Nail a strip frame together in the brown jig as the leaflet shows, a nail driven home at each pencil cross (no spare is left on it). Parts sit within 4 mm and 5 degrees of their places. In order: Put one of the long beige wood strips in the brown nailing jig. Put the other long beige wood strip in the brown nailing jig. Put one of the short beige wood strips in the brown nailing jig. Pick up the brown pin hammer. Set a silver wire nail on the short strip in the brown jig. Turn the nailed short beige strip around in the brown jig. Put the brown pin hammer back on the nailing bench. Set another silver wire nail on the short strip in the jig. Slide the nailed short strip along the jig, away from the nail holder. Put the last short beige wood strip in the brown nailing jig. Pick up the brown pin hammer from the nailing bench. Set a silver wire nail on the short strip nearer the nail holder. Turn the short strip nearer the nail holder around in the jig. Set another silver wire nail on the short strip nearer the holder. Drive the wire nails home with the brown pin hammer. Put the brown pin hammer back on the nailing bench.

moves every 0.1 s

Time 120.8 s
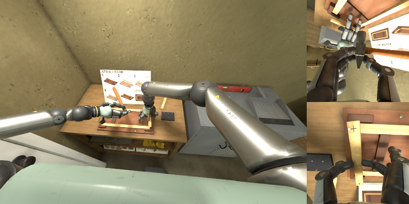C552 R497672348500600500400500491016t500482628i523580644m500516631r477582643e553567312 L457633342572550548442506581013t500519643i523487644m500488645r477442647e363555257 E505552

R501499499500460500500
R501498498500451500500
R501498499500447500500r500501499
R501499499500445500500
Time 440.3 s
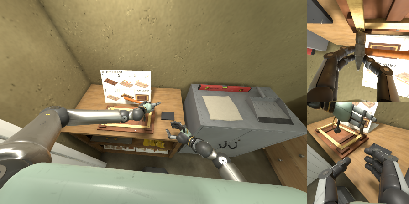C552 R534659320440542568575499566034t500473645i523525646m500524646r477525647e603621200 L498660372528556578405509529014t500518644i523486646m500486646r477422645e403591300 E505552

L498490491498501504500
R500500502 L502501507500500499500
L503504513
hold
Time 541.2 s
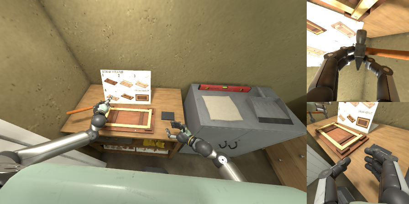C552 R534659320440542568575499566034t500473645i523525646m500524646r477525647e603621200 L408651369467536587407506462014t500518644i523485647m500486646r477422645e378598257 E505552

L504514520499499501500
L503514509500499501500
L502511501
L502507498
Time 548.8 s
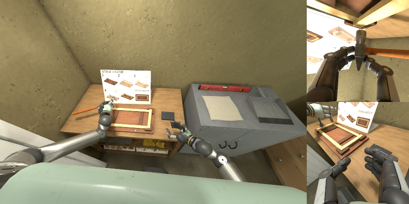C552 R534658320440542568575500566034t500473645i523525646m500524646r477525647e603621200 L409659373462529588409506459014t500518644i523485647m500487646r477422645e386607260 E505552

L494430521e476468509
L497488506e497495503
L509576474e527533492
L506531485e511515496
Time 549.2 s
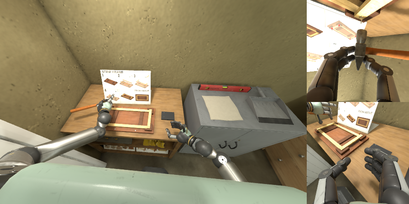C552 R534659320440543568575500566034t500473645i523525646m500524646r477525647e603621200 L409659374463530588409506459014t500518644i523485647m500486646r477422645e386606260 E505552

L494431519e478470508
L494456516e486481507
L505554482e519524495
L509563476e521528493
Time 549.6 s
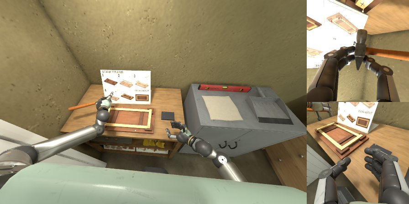C552 R534659320440542568575500566034t500473645i523525646m500524646r477525647e603621200 L408657374463532587409506459014t500518644i523486647m500487646r477422645e385605261 E505552

L498460509e489485505
L494435520e478470509
L499508498e504504500
L509576473e527534491
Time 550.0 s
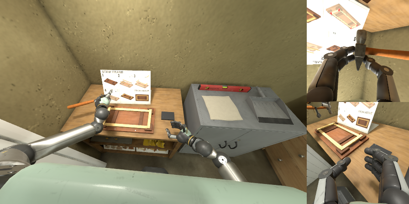C552 R534659320440542568575500566034t500473645i523525646m500524646r477525647e603621200 L407650377462531587409506459014t500518644i523486647m500486646r477422645e383602262 E505552

L503510493e505506499
L494428520e476467509
L495470512e491488505
L508567478e524530493
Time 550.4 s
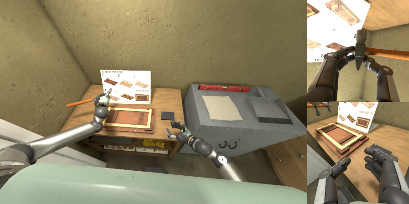C552 R534659321440542568575500566034t500473645i523525646m500524646r477525647e603621200 L407646378462530588409506459014t500517644i523486647m500486646r477422645e381600262 E505552

L508549480e517522495
L495441515501500501500e482476507
L494445519
L503530491
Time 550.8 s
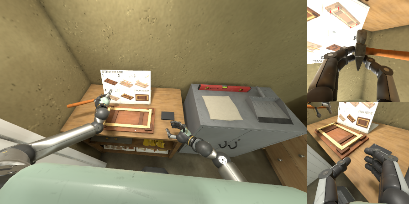C552 R534659321440542568575500566034t500473645i523525646m500524646r477525647e603621200 L407644379462530588409506459014t500518644i523486647m500487646r477422645e381600263 E505552

L510571473
L500485500
L494430521e476467510
L498489505e497494505
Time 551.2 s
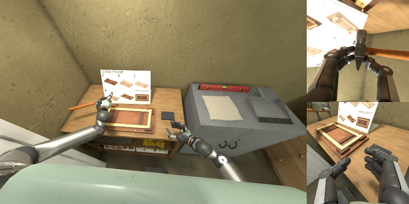C552 R534659321440542568575500566034t500473645i523525646m500524646r477525647e603621200 L407645378462530587409505459014t500518644i523486647m500487646r477422645e381600263 E505552

L508574475e525531492
L505531486e510514496
L494431519e477469508
L494456516
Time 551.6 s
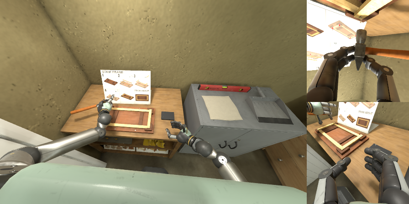C552 R534659321440542568575500566034t500473645i523525646m500524646r477525647e602621201 L407647377462530588409505459014t500518644i523486647m500487646r477422645e382601263 E505552

L506554483
L509563476
L498460508
L494436519e477470509
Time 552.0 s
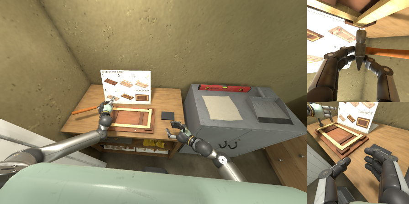C552 R534659321440542568575499566034t500473645i523525646m500524646r477525647e602621200 L408654375463531587409505459014t500518644i523486647m500487646r477422645e384604262 E505552

L500507499e502502502
L510576474e526532492
L503509493e504505498
L493428520e475467508
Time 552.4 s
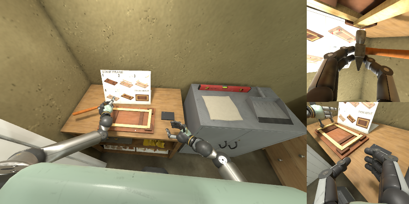C552 R534659321440542568575499566034t500473645i523525646m500524646r477525647e602621201 L409657374463531587409505459014t500518644i523485647m500487646r477422645e385605262 E505552

L495470512e490488505
L508569477e524530492
L507549480e516521494
L495440515e482475506
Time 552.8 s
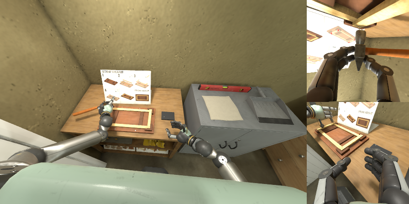C552 R534658321440542568575499566034t500473645i523525646m500524646r477525647e603621200 L409659373462530588409506459014t500518644i523486647m500487646r477422645e386606261 E505552

L493444519e481475507
L503533490e512515497
L510572474e524532492
L501486500e496495501
